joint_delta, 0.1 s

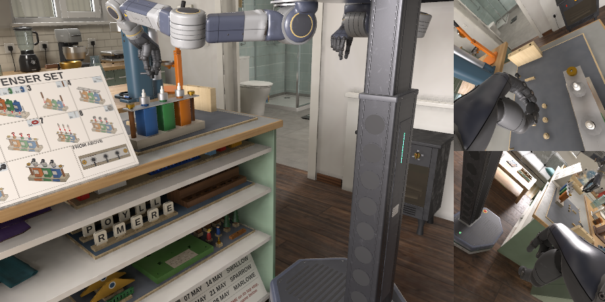R joints 101 88 -74 88 126 -112 -93, 270 -438 1094, 0 0 -100, -4 100 0, 18, tips 15 24 124, 15 70 126, 7 43 74, -10 40 66, -21 39 59. L joints 59 91 -75 54 117 -90 -69, 541 379 1099, 0 0 -100, -39 92 0, 15, tips 16 -31 124, 24 -60 125, 6 -62 125, -10 -43 56, -22 -41 51. Torso joints 616. Base. Camera -574 1143 1247, 67 -67 -32, -71 -70 -3

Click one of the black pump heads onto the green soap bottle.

R500500500500500500500499t500500500i500500500m500500500r500500500l500500500 L505505511484516425421485t502481494i498510496m499509496r500500500l501501501 B500500500
